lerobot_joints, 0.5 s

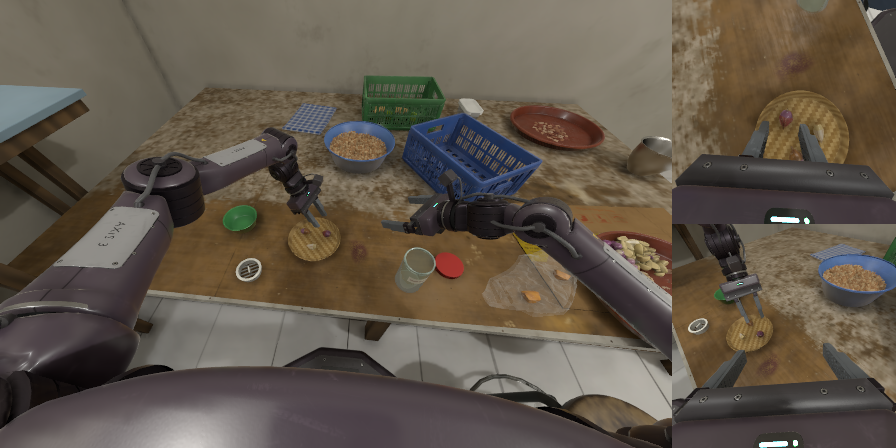R joints 30 61 -35 117 -45 -9 -112, 535 -130 216, 53 62 -58, 76 -65 0, 110. L joints 82 17 -103 42 -69 35 -172, 599 104 84, -15 -46 -88, -94 35 -3, 42. Torso joints 364. Base. Head 5 52. Camera 130 5 667, 61 5 -79, 9 -100 0
{"right_j1.pos": 30.0, "right_j2.pos": 61.3, "right_j3.pos": -34.8, "right_j4.pos": 116.5, "right_j5.pos": -44.8, "right_j6.pos": -8.5, "right_j7.pos": -111.8, "right_grip.pos": 100, "left_j1.pos": 82.1, "left_j2.pos": 17.1, "left_j3.pos": -103.0, "left_j4.pos": 42.2, "left_j5.pos": -68.5, "left_j6.pos": 34.5, "left_j7.pos": -172.2, "left_grip.pos": 38, "t1.pos": 363.7, "forward.pos": 0.0, "left.pos": 0.0, "turn_left.pos": 0.0, "pan.pos": 5.0, "tilt.pos": 51.9}

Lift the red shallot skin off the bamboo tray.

{"right_j1.pos": 29.8, "right_j2.pos": 61.2, "right_j3.pos": -34.9, "right_j4.pos": 116.4, "right_j5.pos": -44.5, "right_j6.pos": -8.5, "right_j7.pos": -112.1, "right_grip.pos": 100, "left_j1.pos": 84.2, "left_j2.pos": 8.4, "left_j3.pos": -120.7, "left_j4.pos": 35.4, "left_j5.pos": -61.9, "left_j6.pos": 46.1, "left_j7.pos": -172.5, "left_grip.pos": 38, "t1.pos": 365.6, "forward.pos": -0.1, "left.pos": 0.1, "turn_left.pos": 0.0, "pan.pos": 5.0, "tilt.pos": 51.9}
